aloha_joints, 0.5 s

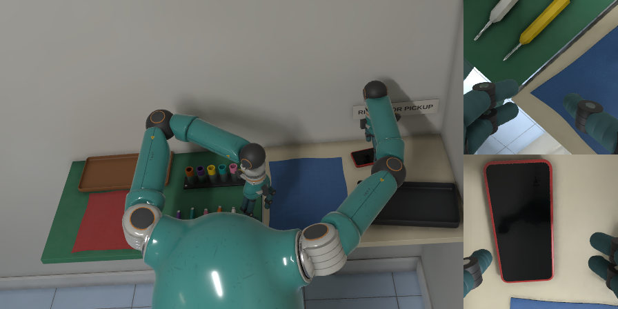R joints 94 52 -48 50 -106 102 -7, 645 -331 62, -3 -2 -100, -92 -39 3, 88, tips 0 -53 145, 12 52 147, -12 52 147. L joints 121 38 -77 122 -77 84 75, 310 -14 97, -1 1 -100, 82 -57 -2, 40, tips 0 29 146, 12 -28 146, -12 -28 146. Torso joints 421. Base. Camera -727 -372 1428, 66 26 -70, 23 -96 -14
[2.113, 0.670, -1.340, 2.135, -1.343, 1.472, 1.311, 0.32, 0.000, 0.029, 0.146, 0.012, -0.028, 0.146, -0.012, -0.028, 0.146, 1.643, 0.903, -0.845, 0.878, -1.859, 1.782, -0.120, 0.69, 0.000, -0.053, 0.145, 0.012, 0.052, 0.147, -0.012, 0.052, 0.147, 0.421, 0.000, 0.000, 0.000]

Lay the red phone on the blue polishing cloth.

[2.113, 0.668, -1.340, 2.133, -1.341, 1.472, 1.311, 0.32, 0.000, 0.029, 0.146, 0.012, -0.028, 0.147, -0.012, -0.028, 0.147, 1.659, 0.869, -0.856, 0.808, -1.873, 1.754, -0.160, 0.70, 0.000, -0.053, 0.145, 0.012, 0.052, 0.147, -0.012, 0.052, 0.147, 0.421, 0.000, 0.000, 0.000]
